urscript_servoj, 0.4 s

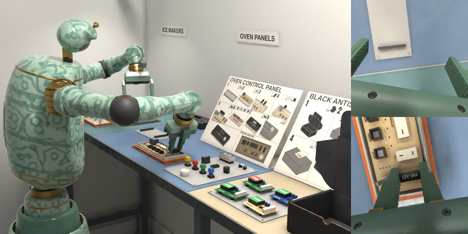R joints 105 55 -94 99 -93 92 -100, 501 -220 43, -15 40 -90, 93 38 1, 28. L joints 98 65 -63 128 -102 103 -52, 405 191 152, 3 -41 -91, -100 -7 0, 110. Torso joints 227. Base. Camera 228 -1875 556, 16 96 -23, 99 -16 0
servoj([1.8241, 0.9604, -1.6493, 1.7219, -1.6282, 1.6120, -1.7415]) # right
rq_move(191) # right
servoj([1.7116, 1.1264, -1.1061, 2.2417, -1.7717, 1.7991, -0.9027]) # left
rq_move(1) # left
set_torso([0.227])
set_base([0.000, 0.000, 0.0000])

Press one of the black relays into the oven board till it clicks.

servoj([1.8231, 0.9620, -1.6492, 1.7256, -1.6279, 1.6105, -1.7387]) # right
rq_move(156) # right
set_base([0.000, 0.000, -0.0001])
